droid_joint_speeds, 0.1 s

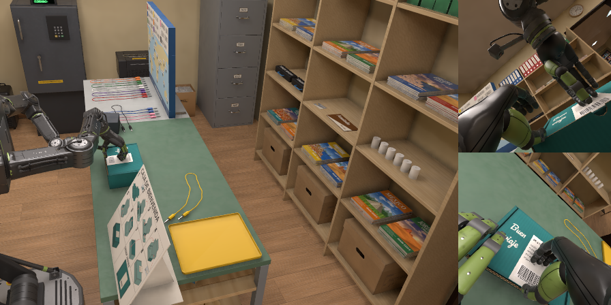R joints 85 -10 -89 70 59 -87 81, 478 156 941, -19 -2 -98, 98 -1 -19, 43, tips 15 15 124, 20 70 124, 4 76 124, -12 80 122, -28 82 110. L joints 39 69 -87 127 119 72 -62, 465 254 957, 88 -2 -47, -47 -1 -88, 38, tips 15 -21 124, 21 -74 126, 4 -74 125, -12 -75 121, -27 -77 110. Torso joints 425. Base. Camera 376 -1385 1899, 34 78 -52, 93 -36 7

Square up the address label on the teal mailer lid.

[0.00, -0.09, 0.04, -0.40, 0.01, 0.13, -0.28, 0.39, 0.000, 0.000, 0.000, 0.009, 0.026, -0.001, 0.001, 0.013, -0.001, 0.000, 0.000, 0.000, 0.000, 0.000, 0.000, 0.00, 0.00, 0.00, 0.00, 0.00, 0.00, 0.00, 0.49, 0.000, 0.000, 0.000, 0.000, 0.000, 0.000, 0.000, 0.000, 0.000, 0.000, 0.000, 0.000, 0.000, 0.000, 0.000, 0.000, 0.000, 0.000, 0.00]
